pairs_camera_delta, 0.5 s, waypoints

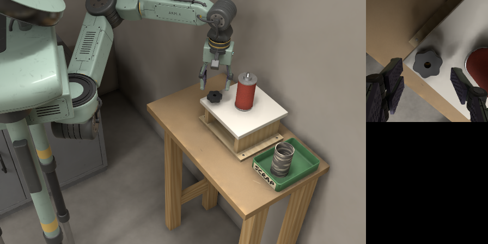R 102 -120 1467, -2 71 70, 98 15 -13, 62. Base. Camera 1897, 2 -71 -70

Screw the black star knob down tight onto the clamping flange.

position x=+0 y=+32 z=+29 rotation rx=+0.0 ry=+0.1 rz=+0.1 grip=+1
